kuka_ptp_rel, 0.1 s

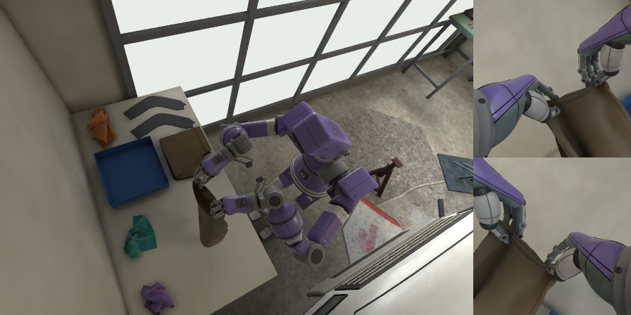R joints 78 32 -30 118 27 -88 40, 567 -131 492, 57 11 -81, 81 6 58, 0, tips 17 46 121, 26 57 126, 3 53 124, -13 50 122. L joints 93 24 -52 109 30 -79 51, 572 -12 496, 53 -22 -82, -79 23 -58, 0, tips 22 -44 123, 31 -58 126, 4 -53 124, -12 -51 121. Torso joints 503. Base. Camera 780 201 1469, -36 -33 -87, -84 52 15

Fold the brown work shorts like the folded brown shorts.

R: PTP_REL {A1 0.01, A2 -0.03, A3 -0.03, A4 -0.09, A5 -0.03, A6 0.05, A7 -0.02}
L: PTP_REL {A1 -0.02, A2 0.01, A3 0.00, A4 -0.07, A5 0.01, A6 0.07, A7 -0.04}
SET_base({forward -5.8, left -16.3, turn_left -0.14})
